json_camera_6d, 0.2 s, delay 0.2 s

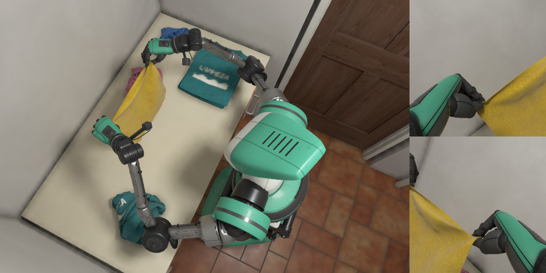R -227 -291 1190, -53 43 73, -85 -27 -45, 0, tips 15 43 124, 21 50 126, 8 50 126, -12 47 122, -28 48 109. L -355 -45 1092, -31 -10 95, 69 67 29, 0, tips 15 -43 124, 22 -50 125, 4 -47 125, -12 -47 121, -28 -49 109. Base. Camera 2187, 2 -35 -93
{"right": {"position": [-0.227, -0.291, 1.190], "rotation": [-0.005, 0.861, -0.509, -0.851, -0.271, -0.450], "gripper": 0.000, "thumb": [0.015, 0.043, 0.124], "index": [0.021, 0.050, 0.126], "middle": [0.008, 0.050, 0.126], "ring": [-0.012, 0.047, 0.122], "little": [-0.028, 0.048, 0.109]}, "left": {"position": [-0.355, -0.045, 1.092], "rotation": [0.658, -0.740, 0.139, 0.687, 0.666, 0.293], "gripper": 0.000, "thumb": [0.015, -0.043, 0.124], "index": [0.022, -0.050, 0.125], "middle": [0.004, -0.047, 0.125], "ring": [-0.012, -0.047, 0.121], "little": [-0.028, -0.049, 0.109]}, "base": [0.000, 0.000, 0.000]}

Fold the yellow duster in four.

{"right": {"position": [-0.226, -0.293, 1.191], "rotation": [-0.011, 0.862, -0.506, -0.851, -0.274, -0.448], "gripper": 0.000, "thumb": [0.020, 0.080, 0.104], "index": [0.019, 0.027, 0.114], "middle": [0.005, 0.039, 0.119], "ring": [-0.012, 0.048, 0.122], "little": [-0.028, 0.048, 0.109]}, "left": {"position": [-0.356, -0.042, 1.092], "rotation": [0.656, -0.741, 0.143, 0.688, 0.665, 0.293], "gripper": 0.000, "thumb": [0.020, -0.079, 0.104], "index": [0.019, -0.028, 0.115], "middle": [0.005, -0.036, 0.119], "ring": [-0.012, -0.047, 0.121], "little": [-0.028, -0.050, 0.109]}, "base": [0.000, 0.000, 0.000]}
